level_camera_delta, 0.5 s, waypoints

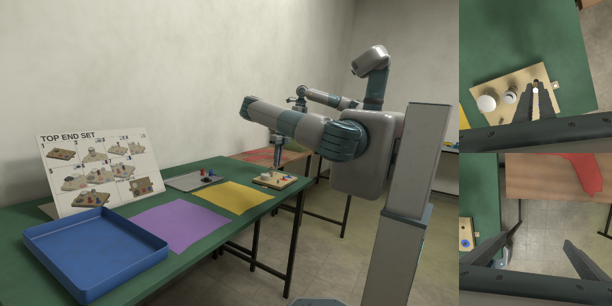R 455 216 1682, 0 100 0, 67 0 75, 128. L 295 368 1407, -1 100 0, 74 1 67, 12. Base. Camera 448, 2 23 97, 100 -8 0

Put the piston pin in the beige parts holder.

R499500500500500500500 L502515500500500500489 B500500500
